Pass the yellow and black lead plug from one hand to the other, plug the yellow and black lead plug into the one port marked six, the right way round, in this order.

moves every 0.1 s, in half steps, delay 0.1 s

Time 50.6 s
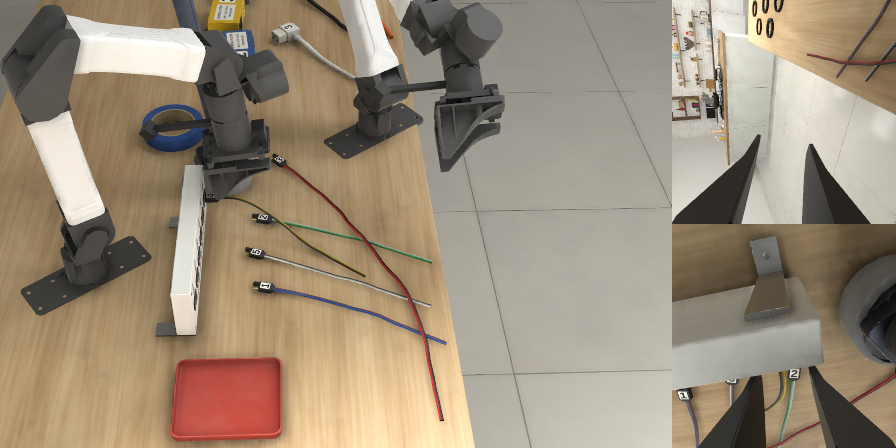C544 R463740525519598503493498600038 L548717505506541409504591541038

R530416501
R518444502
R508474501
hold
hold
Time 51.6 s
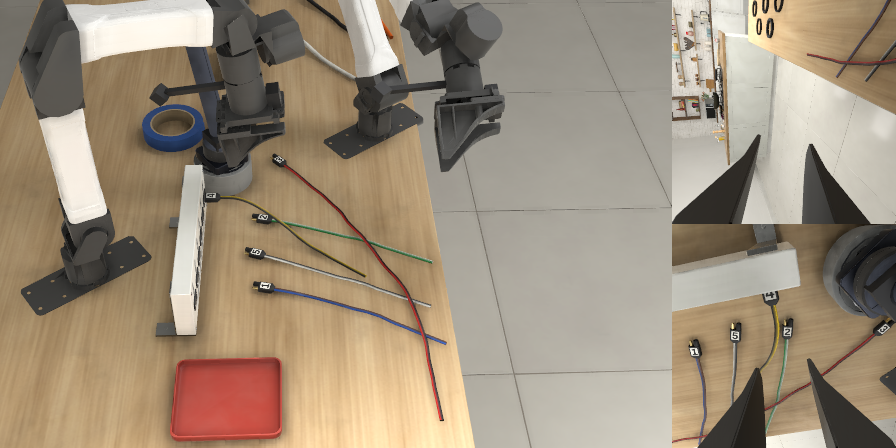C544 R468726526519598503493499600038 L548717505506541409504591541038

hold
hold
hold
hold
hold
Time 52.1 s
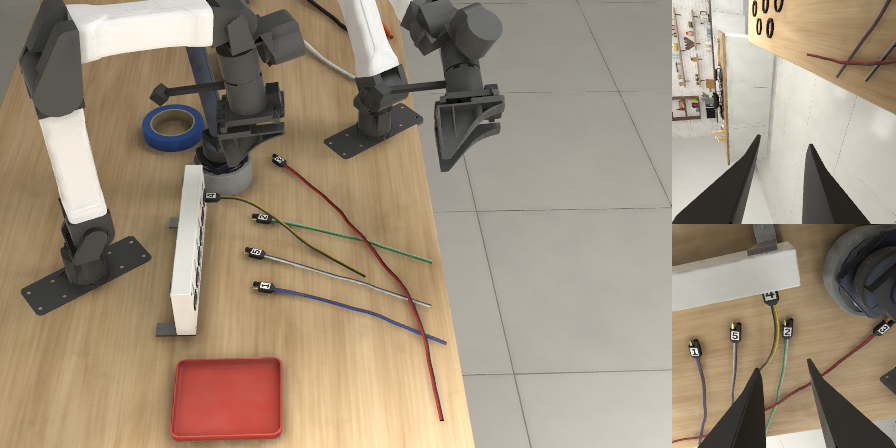C544 R468726526519598503493499600038 L548717505506541409504591541038

done
